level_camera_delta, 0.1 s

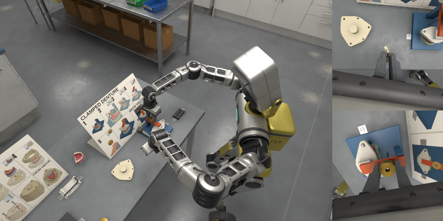R -94 978 756, 0 100 0, -81 0 58, 31. L -93 914 526, -30 91 30, 70 0 71, 8. Base. Camera 1087, -1 77 64, 100 1 0

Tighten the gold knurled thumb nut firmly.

R500500499500559500470 L500500500500500500492 B500500500
